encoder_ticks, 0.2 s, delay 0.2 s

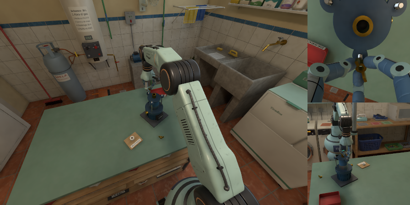R joints 0 47 53 0 76 -87, 651 -5 1072, -1 -1 -100, 6 100 -1, 12, tips 0 -12 146, 15 8 146, -12 6 146. Torso joints 319. Base. Camera 44 182 1573, 66 -25 -71, -35 -94 0
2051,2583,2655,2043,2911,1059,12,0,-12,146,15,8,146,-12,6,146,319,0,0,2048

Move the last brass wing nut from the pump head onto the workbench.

2057,2545,2698,2044,2905,1052,0,0,-6,143,6,3,142,-4,3,142,320,0,0,2048
